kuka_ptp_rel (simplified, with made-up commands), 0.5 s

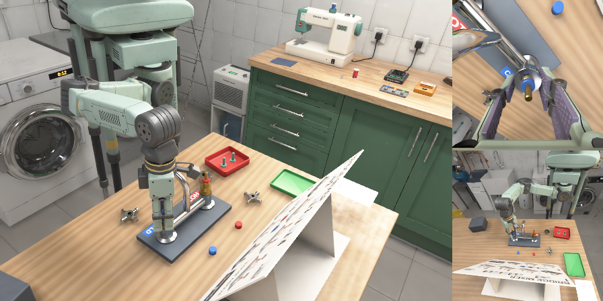R joints 65 109 -84 77 -74 100 -52, 751 -244 86, 0 -1 -100, 91 -41 1, 39. Torso joints 600. Base. Camera 1291 -498 681, -65 52 -56, 59 80 6

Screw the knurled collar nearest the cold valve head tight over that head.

PTP_REL {A1 0.87, A2 3.98, A3 -4.41, A4 1.52, A5 5.19, A6 -3.84, A7 61.17}
GRIP(33.1)
